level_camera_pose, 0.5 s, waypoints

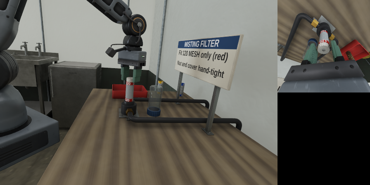R -23 112 589, 0 100 0, -85 0 53, 43. Base. Camera 264, 2 28 96, 100 -8 0
R494528397500600500415500553043 B500500500

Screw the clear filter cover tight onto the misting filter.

R495522397500600500409500542084
